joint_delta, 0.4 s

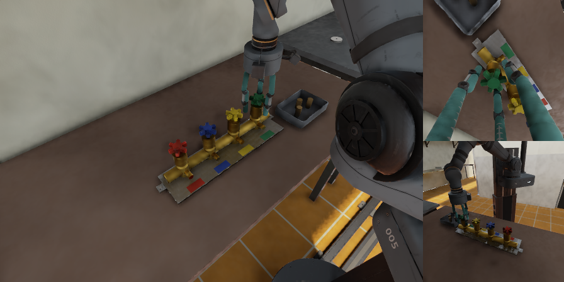R joints 33 42 48 95 -11 43 -133, 295 -479 95, 0 0 -100, -73 68 0, 58. Torso joints 814. Base. Camera 364 92 552, 10 -67 -74, -99 -9 -6

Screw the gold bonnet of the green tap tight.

R499501500501500499503460 B500500500
